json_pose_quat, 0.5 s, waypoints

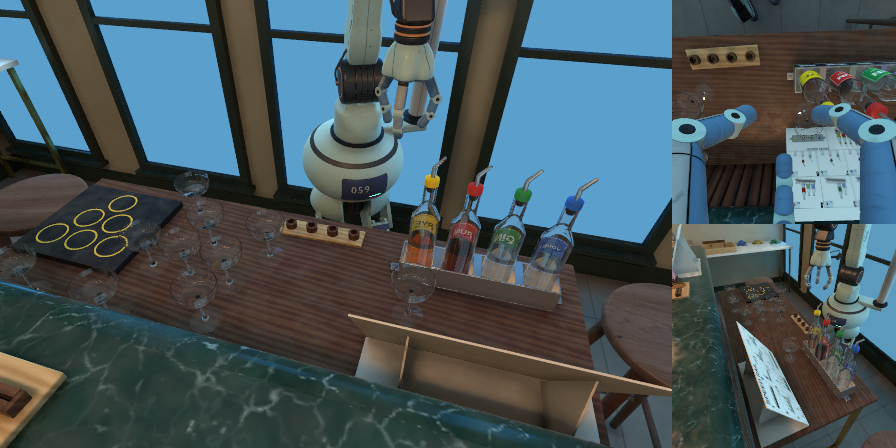R 369 -23 364, 2 -1 -100, 88 48 1, 60, tips 0 -38 146, 33 19 146, -33 19 147. Base. Camera 1044 -299 714, -75 16 -64, 21 98 -1
{"arm": {"position": [0.369, -0.023, 0.364], "rotation": [0.008, 0.509, 0.861, 0.001], "gripper": 0.060, "thumb": [0.000, -0.038, 0.146], "index": [0.033, 0.019, 0.146], "middle": [-0.033, 0.019, 0.147]}, "base": [0.000, 0.000, 0.000]}

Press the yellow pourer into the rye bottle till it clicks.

{"arm": {"position": [0.346, -0.041, 0.367], "rotation": [0.004, 0.510, 0.860, 0.001]}}
